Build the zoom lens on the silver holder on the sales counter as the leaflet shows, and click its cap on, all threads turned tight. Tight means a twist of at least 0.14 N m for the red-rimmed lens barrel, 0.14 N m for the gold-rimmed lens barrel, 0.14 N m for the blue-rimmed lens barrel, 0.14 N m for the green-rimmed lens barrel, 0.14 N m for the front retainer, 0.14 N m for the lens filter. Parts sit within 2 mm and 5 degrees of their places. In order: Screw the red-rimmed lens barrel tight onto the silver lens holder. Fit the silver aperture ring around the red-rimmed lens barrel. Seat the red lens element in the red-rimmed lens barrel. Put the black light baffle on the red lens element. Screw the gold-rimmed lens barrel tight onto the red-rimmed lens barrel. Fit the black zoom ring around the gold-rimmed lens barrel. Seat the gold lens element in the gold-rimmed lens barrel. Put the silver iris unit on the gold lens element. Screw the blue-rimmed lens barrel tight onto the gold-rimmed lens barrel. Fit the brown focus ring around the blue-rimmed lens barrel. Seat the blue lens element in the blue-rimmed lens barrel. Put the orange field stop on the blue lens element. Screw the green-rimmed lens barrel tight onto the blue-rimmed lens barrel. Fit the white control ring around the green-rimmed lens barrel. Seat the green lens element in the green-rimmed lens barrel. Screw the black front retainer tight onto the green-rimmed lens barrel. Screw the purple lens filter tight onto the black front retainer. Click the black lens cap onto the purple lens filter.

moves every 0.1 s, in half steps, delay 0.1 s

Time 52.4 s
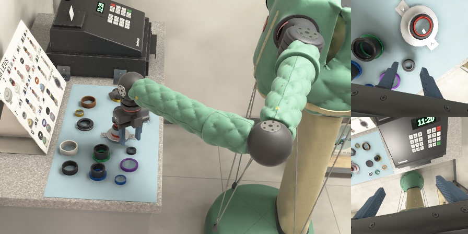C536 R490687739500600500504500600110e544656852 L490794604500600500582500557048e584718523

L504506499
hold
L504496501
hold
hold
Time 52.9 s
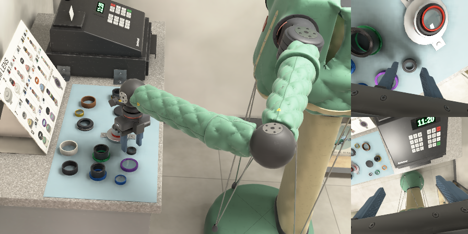C536 R490687740500600500504500600110e544656852 L491797603500600500579500561048e586719522

L501506502
L501516502
L501518502
L501514502
hold
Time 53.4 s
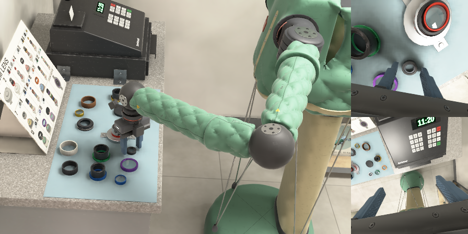C536 R490688740500600500504500600110e544656852 L491800603500600500579500561048e585720522

L503500503
hold
hold
L502496501500500500482
hold
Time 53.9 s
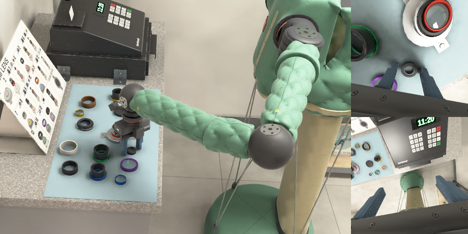C536 R490687740500600500504500600110e544656852 L491802603500600500579500561048e585720522

hold
hold
hold
L501490502
L501482504500498500500
L498464508500492500500
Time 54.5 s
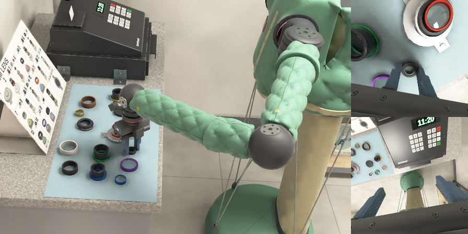C536 R490687740500600500504500600110e544656852 L491801603500600500579500561033e585720522

L493446517500484500500
L484436533500472500500
L472436550500464500500e439474523
L462444564500458500500e422476531
L458460569500454500500e416482535
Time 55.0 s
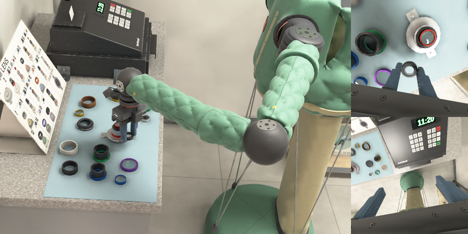C536 R490687740500600500504500600110e544656852 L487789609500600500566500575033e579717524

L463486560500456500500e425488534
L474502546500462500500
L488508526500476500500
L497504510499490502500
L501502502
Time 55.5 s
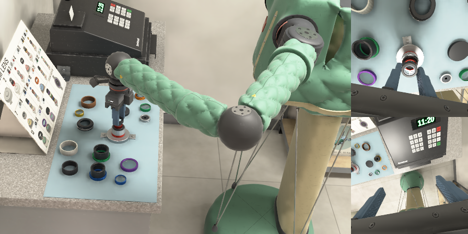C536 R489688740500600500504500600110e544656851 L479785622500600500537500593033e565714531

hold
L501498502500500500500
hold
hold
hold
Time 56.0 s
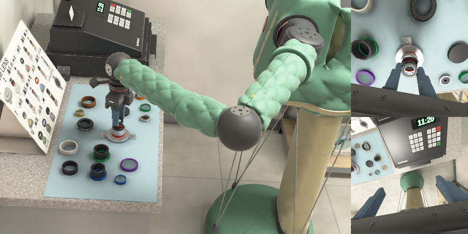C536 R490687740500600500504500600110e544656852 L478786623500600500536500593033e565714531

L504498501
L504500501
L503504503
L501506502
L501508502
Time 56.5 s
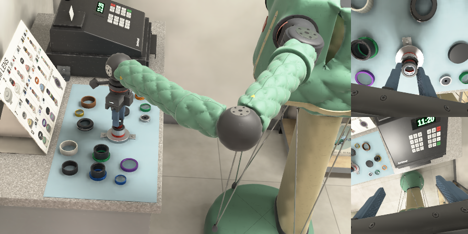C536 R490687740500600500504500600110e544656851 L479787622500600500536500593033e565714531

L502506501
L504504501
hold
hold
hold
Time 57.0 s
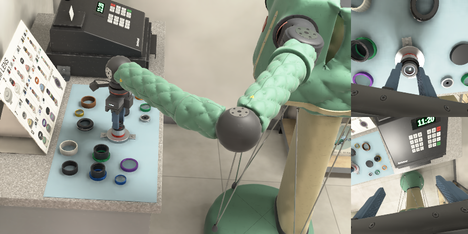C536 R490687740500600500504500600110e544656851 L479789622500600500536500593033e565715531

hold
hold
L501496502500500500523
hold
hold
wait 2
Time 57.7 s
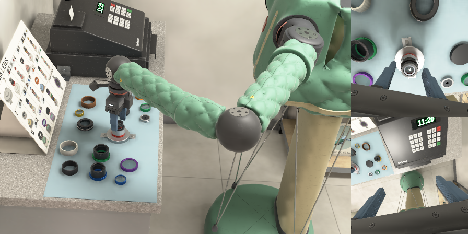C536 R490687740500600500504500600110e544656851 L479789622500600500536500593056e564715531

hold
L501494502
L501488502
L503470505500498500500
L503446511500494500500
L500432529500486500500
L498430556500480500500
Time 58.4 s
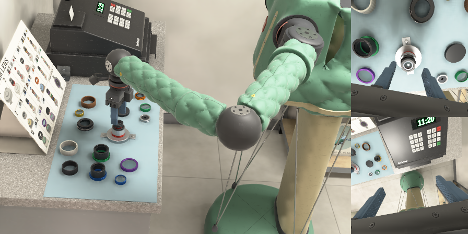C536 R490687740500600500504500600110e544656851 L478782624500600500533500594056e564714531

L494442582500476500500e430468544
L493466600498472499500
L491492606498472499500
L492510604500474500500
L492522602502474501500e415500566
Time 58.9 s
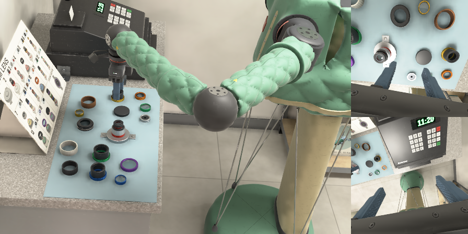C536 R489688740500600500504500600110e544656852 L476773647500600499510501599056e549707541

L495530601502474501500
L494538596500474500500
L495546593500474500500
L496550582501476502500e434522568
L496550561501480502500e451522550
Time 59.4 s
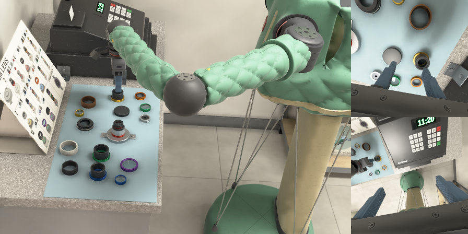C536 R490687740500600500504500600110e544656851 L474784672501600500486500599056e530709558

L498536535500486500500e466522538
L501522517500492500500e479516523
L503506505
hold
L504500501
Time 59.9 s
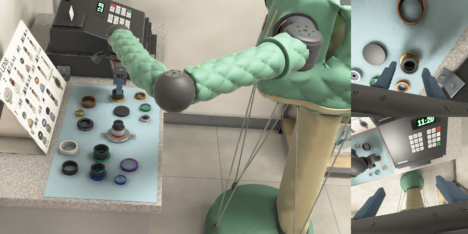C536 R490687740500600500504500600110e544655852 L474791679500600499477501597056e523711565

hold
hold
hold
L502496501
L502496499
L502498499500498500500
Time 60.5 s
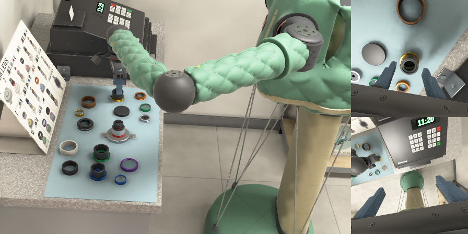C536 R490688740500600500504500600110e544655852 L474791679500600500477500597056e523712565

hold
hold
hold
L503514503
L503530503
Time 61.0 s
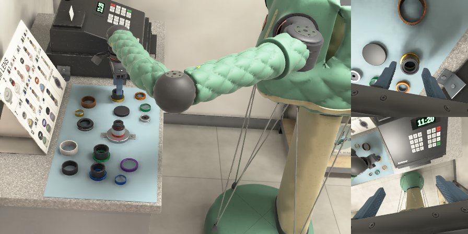C536 R490687740500600500504500600110e544655852 L474792678500600500476500597056e523712565

L503536503
L502528501
L504516501
hold
hold
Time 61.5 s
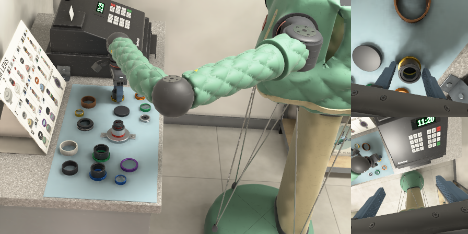C536 R490688740500600500504500600110e544655852 L474799679500600500476500597056e522716566

L502496501
L502496501500500500481
hold
L502498501
hold
hold
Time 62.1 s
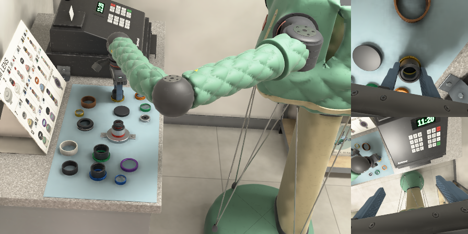C536 R490687740500600500504500600110e544655852 L474799679500600500476500597041e522716566

hold
L502496501500500500495
L502492501500498500500
L503482497500492500500
L504466480500472500500e509486490
L507450456499450502500e528478469
L511446430500436500500e547486449
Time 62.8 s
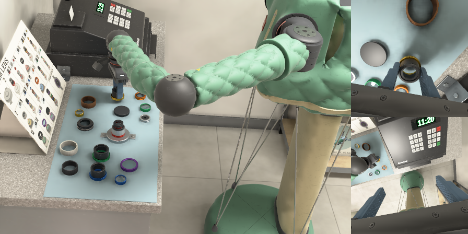C536 R489688740500600500504500600110e544656851 L474795676500600500463500593041e524714564

L512446412500428500500e557488442
L511454401500426500500e564490440
L510460397500426500500e568496441
L510466397500426500500e569500445
L511470395498424499500e570500448
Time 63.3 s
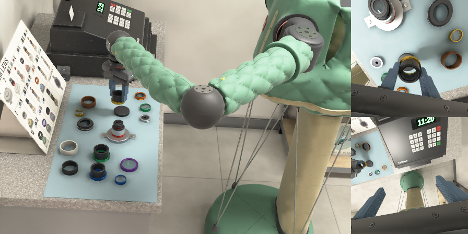C536 R490687739500600500504500600110e544656851 L476783651500600500413500550041e541710547

L512478397498422499500e569506452
L512484397500418500500e570506456
L511496414500426500500
L509508436498436499500
L505512468498458499500
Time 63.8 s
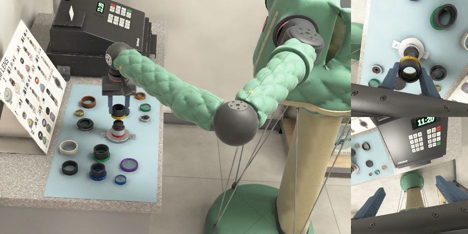C536 R490687740500600500504500600110e544656851 L478780625500600501401500483041e562711533

L502510488500480500500
L500504500500494500500
hold
hold
hold
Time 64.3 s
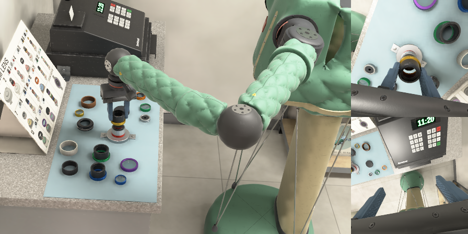C536 R489688740500600500504500600110e544656852 L478782622500600500405500469041e565713531

hold
hold
L503496503
L503496505
hold
hold
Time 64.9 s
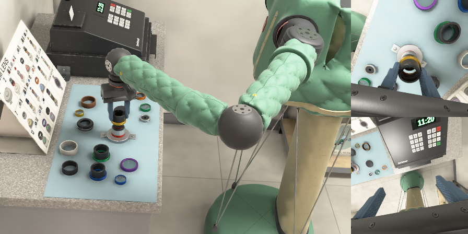C536 R490687740500600500504500600110e544656851 L478782622500600500405500469041e565713531

hold
hold
L504500501
L504504501
L502506501
L501506502
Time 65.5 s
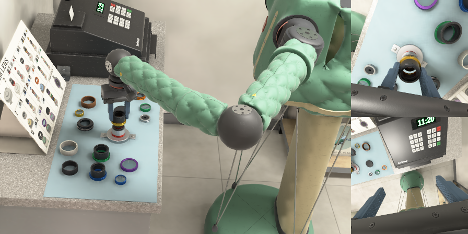C536 R490687740500600500504500600110e544656851 L479783622500600500405500469041e565713531

L501506502
L503506503
L503506503
L503508503
L501508502
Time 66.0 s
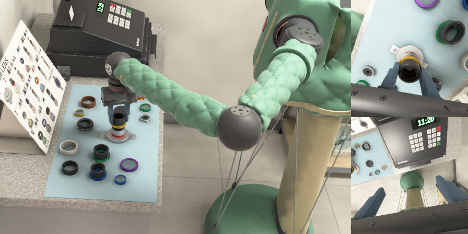C536 R490687740500600500504500600110e544656851 L479786623500600500405500469041e565714531

L502506501
L502506501
L504504501
hold
hold
L502500501500544500500e488494507
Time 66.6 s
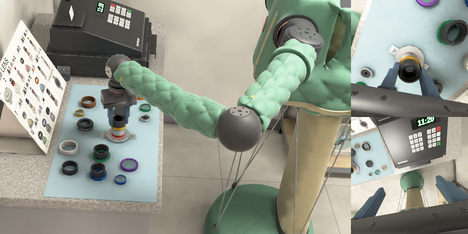C536 R490687740500600500504500600110e544656851 L478788623500600500405500469041e565715531

L502500501500588500500
L502500501499608502500
L502500501499610502500e488502507
L502500501500612500500
L502500501500612500500
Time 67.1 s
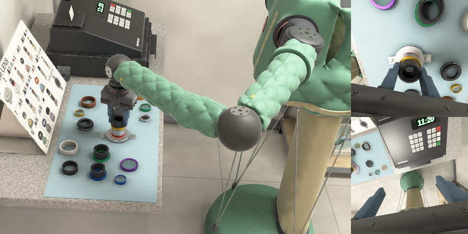C536 R490687740500600500504500600110e544656851 L479788623500600500407500538041e564714531

L502500501499610502500e490502505
L502500501499610502500
L502500501500610500500
L502500501500612500500e488502507
L502500501500612500500
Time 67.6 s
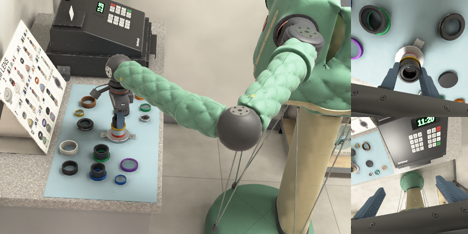C536 R490688740500600500504500600110e544656851 L479788622500600500483500599041e564714531

L501500502499612502500e488498507
L501500502500614500500
L502500501500612500500
L502498501500610500500e490500505
L502498501500612500500
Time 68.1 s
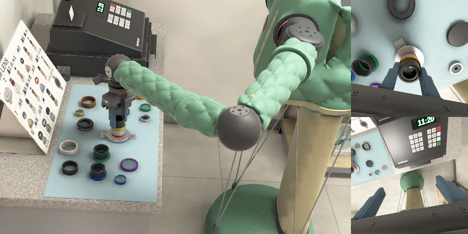C536 R490687739500600500504500600110e544656852 L479788622500600500574500567041e564714531

L501498502500610500500
L501498502500610500500e485498508
L503498503500612500500
L503498503500612500500
L504498501500612500500e490502505
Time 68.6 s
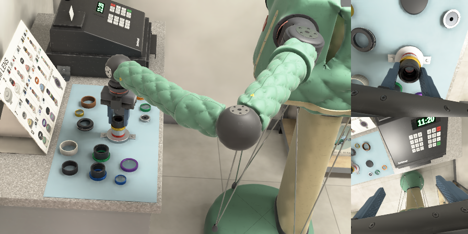C536 R490687739500600500504500600110e544656851 L478788622500600500596500473041e564714531

L504498501500612500500
L503498503500610500500e488496507
L503498503500610500500
L503498503500610500500
L504498501500608500500e490502505
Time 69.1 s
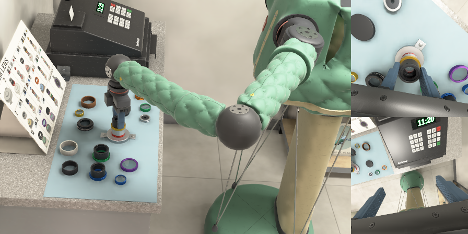C536 R490687740500600500504500600110e544656852 L478788622500600500527500404041e564713531

L504498501500610500500
L504498501500604500500
L504498501500566500500
hold
hold
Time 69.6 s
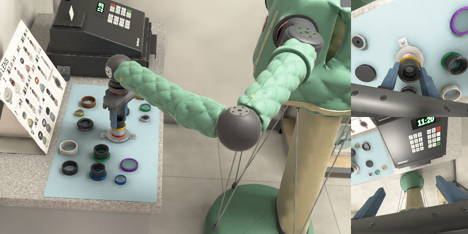C536 R490687740500600500504500600110e544656851 L478788623500600500444500417041e565714531

hold
L501496502500500500500
hold
hold
hold
L504496501500500500510
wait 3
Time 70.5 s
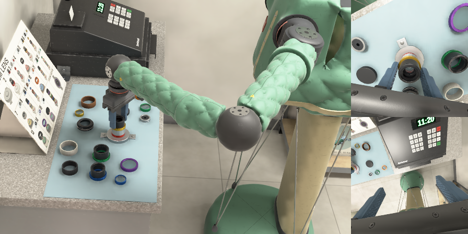C536 R490688740500600500504500600110e544656851 L479788622500600500442500419051e565714531

L501496502500484500500
L501498502500444500500
L501498502500412500500
L502498501500398500500e488500507
L504498501500398500500
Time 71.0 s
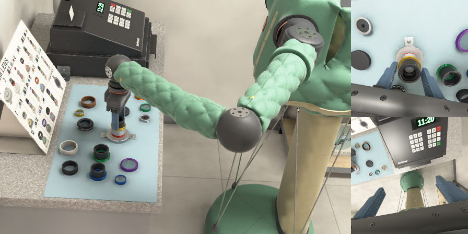C536 R490687740500600500504500600110e544656851 L478788622500600500483500401051e565715531

L503496503500398500500
L503498503500396500500e488502507
L501496502500396500500
L501496502498398499500
L504498501498398499500e488498507
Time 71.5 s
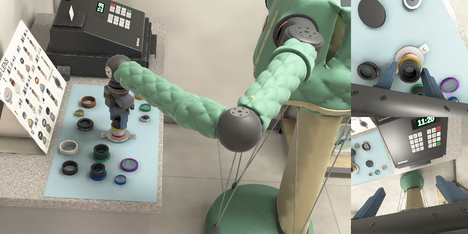C536 R490687740500600500504500600110e544656852 L478788622500600500570500429051e565715531

L501496502500398500500
L502494501500398500500
L502496501500396500500e491500503
L504498501500396500500
L503496503500396500500
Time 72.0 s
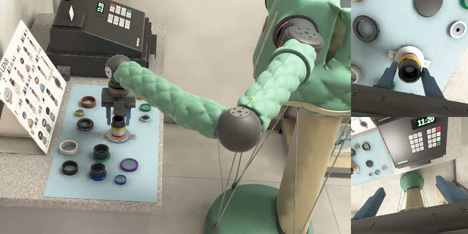C536 R490687740500600500504500600110e544656851 L478788622500600500599500514051e565715531

L503498503500396500500e488502507
L501496502500396500500
L501496502500398500500
L501498502500398500500e488502507
L504496501500398500500
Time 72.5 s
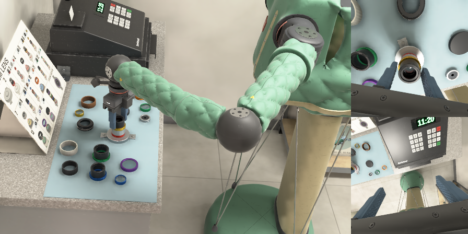C536 R490688740500600500504500600110e544656852 L478788622500600500547500588051e565715531

L504494501500412500500
L504496501500450500500
L501498502
hold
hold
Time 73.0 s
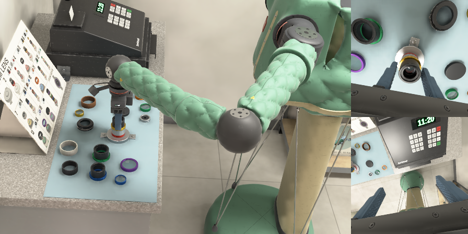C536 R490687740500600500504500600110e544656851 L479788622500600500498500600051e565716531

L501496502500500500486
hold
hold
hold
L504496501500516500500
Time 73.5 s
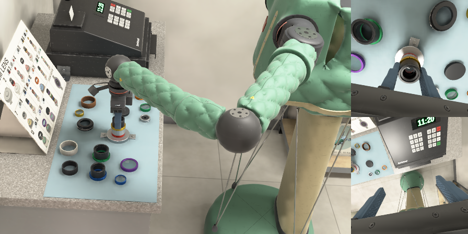C536 R490687740500600500504500600110e544656851 L478788622500600500498500600041e565716531

L504496501500556500495e490494505
L504496501500588500500
L504496501500602500500
L504496501500602500500e488498507
L502496501500602500500
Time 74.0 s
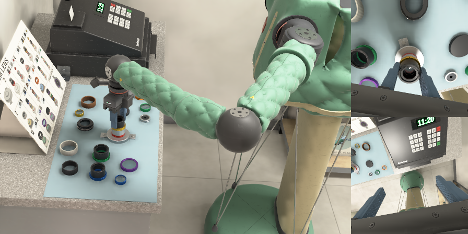C536 R490687740500600500504500600110e544657851 L478788623500600500558500581041e565715531

L502496501500604500500
L502496501499606502500e488502507
L502496501499604502500
L502496501500604500500
L502496501500604500500e488500507
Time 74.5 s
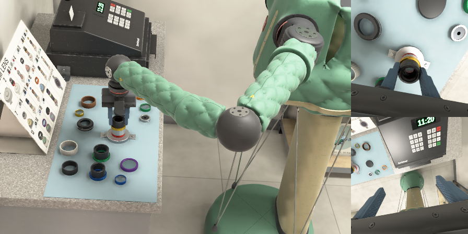C536 R490687740500600500504500600110e544656851 L478788623500600500600500500041e564715531

L502496501499600502500
L502496501500604500500
L500496500500604500500e488498507
L500496500499604502500
L500496500499602502500
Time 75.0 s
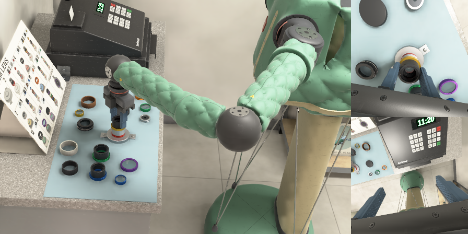C536 R490687740500600500504500600110e544656851 L479788623500600500559500419041e564715531

L500496500500604500500e488498507
L499496502500602500500
L499496502500602500500
L499496502500602500500
L499496502502588501500e490498505
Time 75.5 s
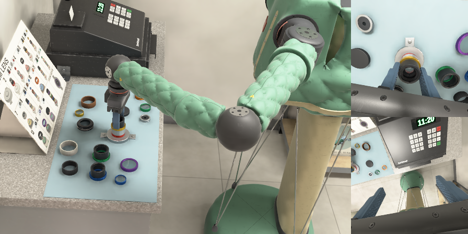C536 R490687739500600500504500600110e544656851 L479788622500600500470500405041e564715531

L501496502502550501500
hold
L501496502500502500500
hold
L501496502500498500510
hold
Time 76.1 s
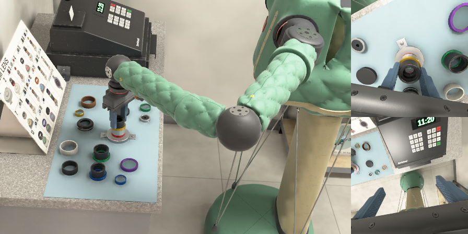C536 R490687740500600500504500600110e544656851 L479789622500600500441500419041e564714531

hold
hold
L501496502500484500500
L501496502500446500500
L502496501500414500500
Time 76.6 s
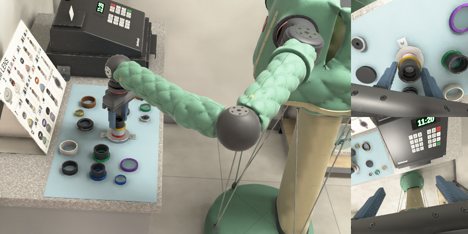C536 R490688740500600500504500600110e544656852 L478788623500600500445500416051e564714531

L504496501499400502500e490500505
L504498501499398502500
L503496503500398500500
L501498502500396500500e485500508
L501498502500396500500
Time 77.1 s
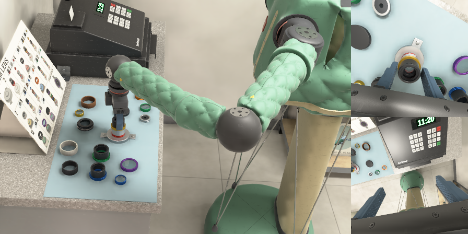C536 R490687740500600500504500600110e544656852 L478788622500600500528500404051e565715531

L501496502500396500500
L504498501500398500500e490502505
L504496501500396500500
L503494503500398500500
L501494502500396500500e488500507
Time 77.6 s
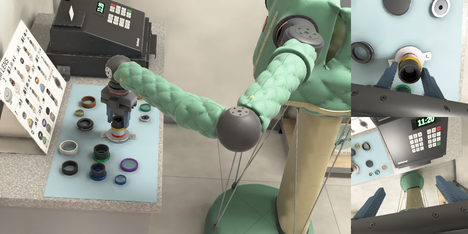C536 R490688740500600500504500600110e544656851 L478789622500600500594500466051e565715531

L501498502500396500500
L501498502500396500500
L502496501500400500500e488500507
L502496501500398500500
L504496501500398500500
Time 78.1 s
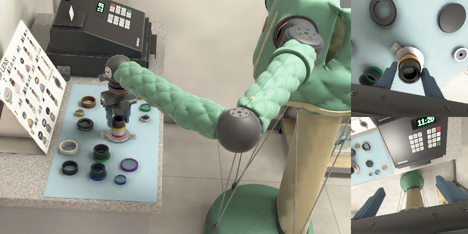C536 R490687740500600500504500600110e544656851 L478789622500600500582500557051e564715531

L503498503500398500500e488502507
L503496503500398500500
L501496502500414500500
L502498501500450500500
hold
